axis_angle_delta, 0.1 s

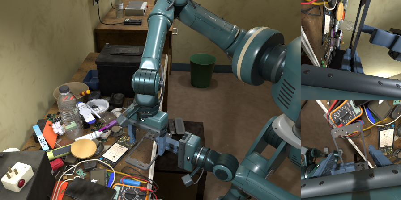R 450 -276 152, 3 1 -100, 34 -94 1, 88. L 389 -284 123, 34 -94 1, 1 1 100, 4. Camera 792 184 704, -51 -65 -57, -78 63 -2

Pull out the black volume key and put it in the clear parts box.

right position: -0.6 -1.0 0.6; rotation: 0.36 -0.93 0.00 6.9; gripper: 5.1
left position: 0.0 0.0 0.0; gripper: 0.0
